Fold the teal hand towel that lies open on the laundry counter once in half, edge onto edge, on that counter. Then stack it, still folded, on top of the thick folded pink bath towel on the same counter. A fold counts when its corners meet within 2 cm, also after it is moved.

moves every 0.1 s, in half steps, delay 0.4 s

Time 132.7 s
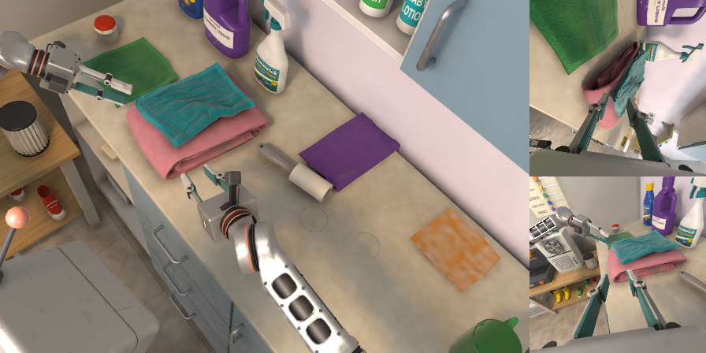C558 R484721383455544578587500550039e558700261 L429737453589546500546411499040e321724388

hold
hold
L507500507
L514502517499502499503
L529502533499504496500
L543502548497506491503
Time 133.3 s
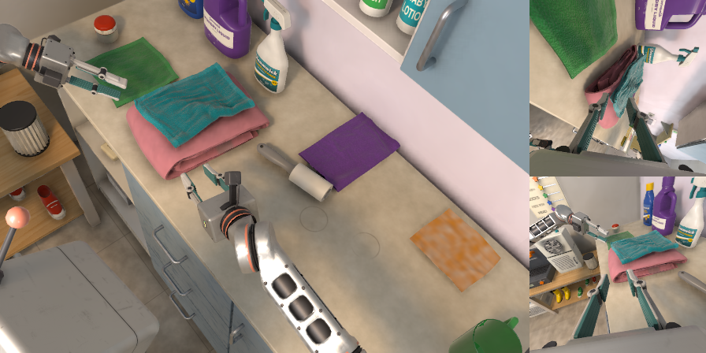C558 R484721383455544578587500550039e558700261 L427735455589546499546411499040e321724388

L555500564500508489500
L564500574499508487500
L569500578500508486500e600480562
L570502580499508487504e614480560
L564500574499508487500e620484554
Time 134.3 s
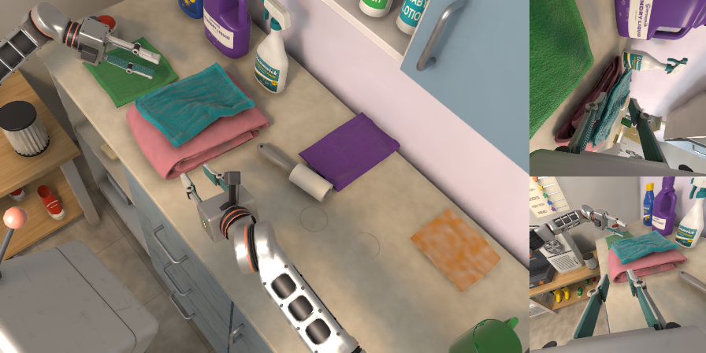C558 R484721383455544578587500550039e558700261 L447736479593534488534406497049e355718408

hold
hold
L500498500
hold
L500500500
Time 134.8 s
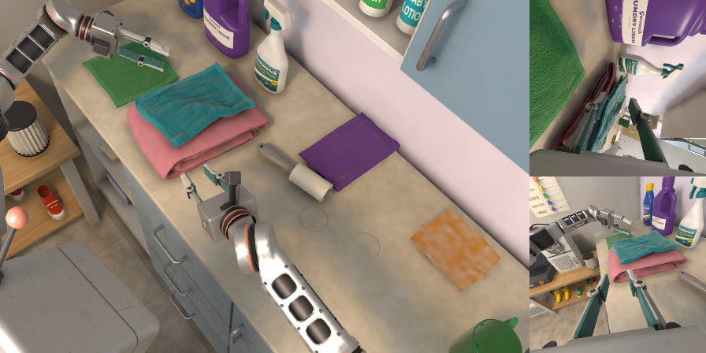C558 R484721383455544578587500550039e558700261 L451736483594532487531405496049e364718411

R501500499500500500508 L497498500500500500507
R504498493 L490492498
R509492483500500500527 L479482498500500500524
R513488473 L466472496
R518482464500500500528 L452462496500500500528
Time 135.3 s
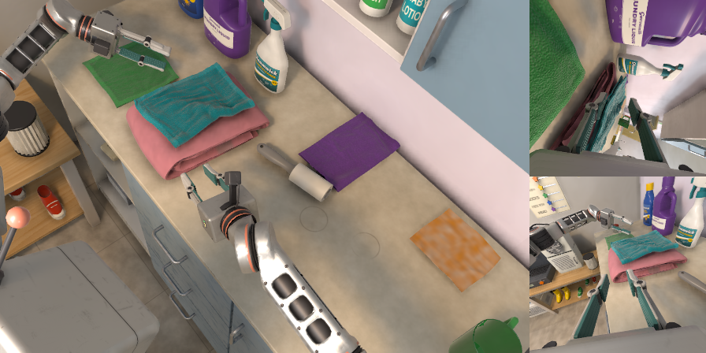C558 R484721383455544578587500550039e558700261 L451736483594532488531405496049e364718411

R522480457 L439452494
R525476451500500500539 L434448494500500500534
R528476448 L431444494
R527476450500500500532 L435446493500500500527
R524480455 L439452494
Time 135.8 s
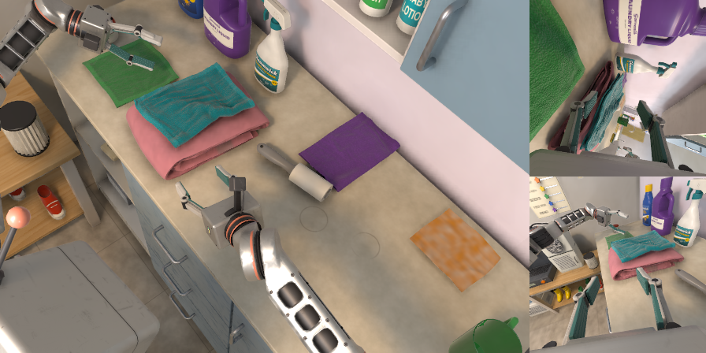C558 R487718377455544578587500550092e561699255 L443729483594532488531405496097e359716410

R519484465500500500513 L452460496500502500511
R512488475 L466472496
R507492485 L482484498
L490492498
hold
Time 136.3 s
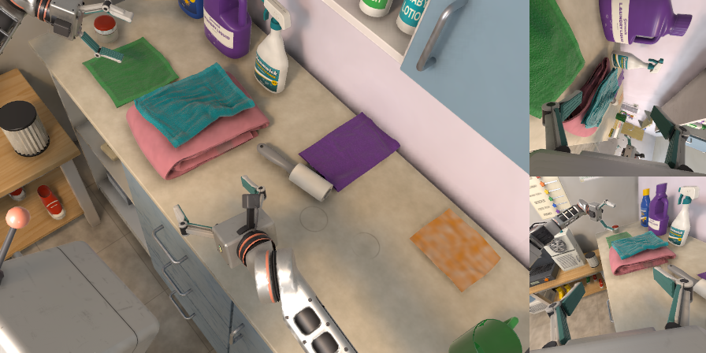C558 R492713367456543578587500549144e565699244 L430718481594532488531405496144e354712407

hold
hold
hold
hold
hold
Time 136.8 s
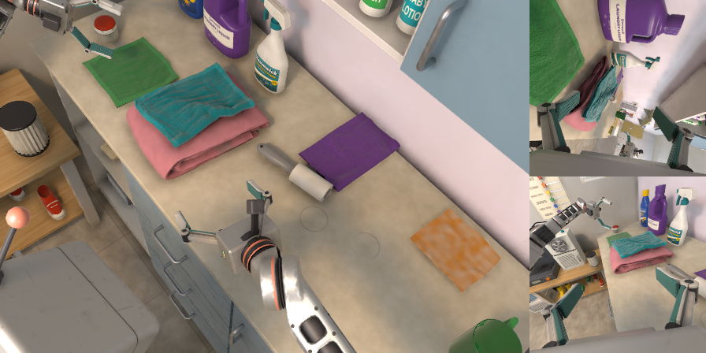C558 R493712365456544578587500549144e565699242 L427716481594532487531405496144e354711407

hold
hold
hold
hold
hold
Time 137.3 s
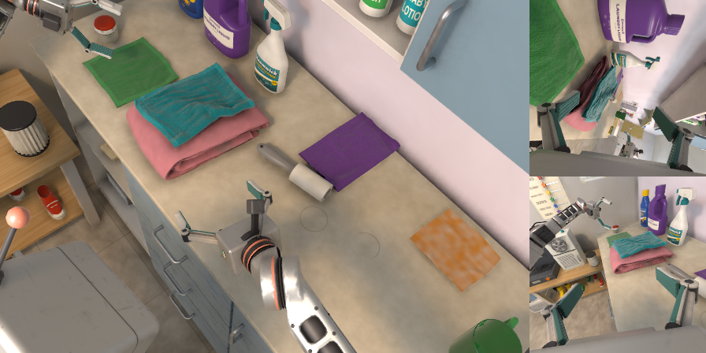C558 R493712365455544578587500549144e565699242 L427716481594532487531405496144e354711407

hold
hold
hold
hold
hold
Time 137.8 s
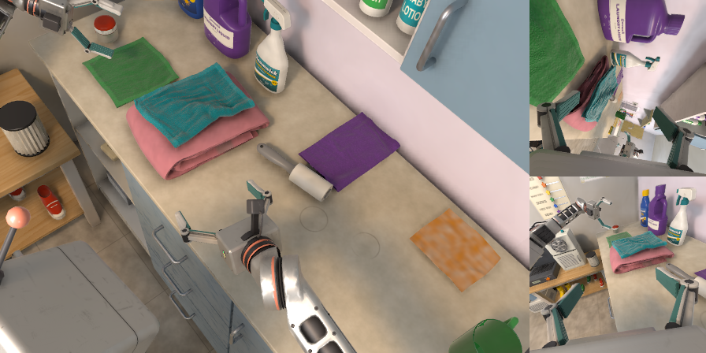C558 R493712365455544578587500549144e565699242 L427716481594532487531405496144e354711407

done
